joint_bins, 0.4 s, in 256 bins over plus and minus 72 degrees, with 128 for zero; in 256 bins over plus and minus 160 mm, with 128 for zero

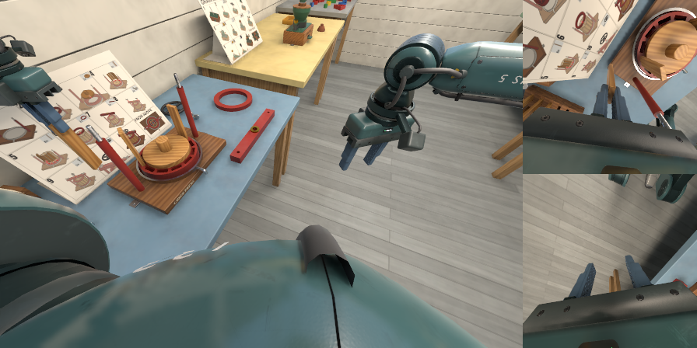R joints 106 34 -104 102 -78 82 -143, 448 -119 899, 0 0 -100, -49 87 0, 54. L joints 4 120 -21 91 -59 76 3, 342 567 947, -1 -1 -100, 22 -98 1, 9. Torso joints 297. Base. Head 14 51. Camera 103 19 1220, 61 16 -77, 25 -97 0

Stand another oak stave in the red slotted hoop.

128 128 128 128 128 128 128 126 81 137 169 116 137 123 151 0 128 128 128 128 128 128
